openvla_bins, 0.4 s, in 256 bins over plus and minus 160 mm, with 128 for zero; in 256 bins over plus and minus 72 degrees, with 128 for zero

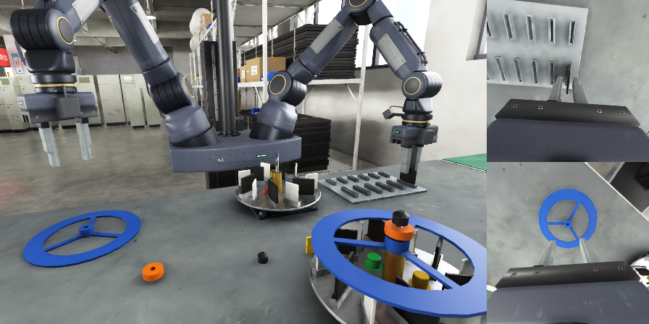R -336 -10 517, 3 96 28, 59 -24 77, 46. L 464 18 742, 3 96 28, 96 -10 25, 19. Base. Camera 296, -3 -96 -28

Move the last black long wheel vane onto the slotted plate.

128 128 128 128 128 128 108 128 132 129 128 128 128 0 128 128 128
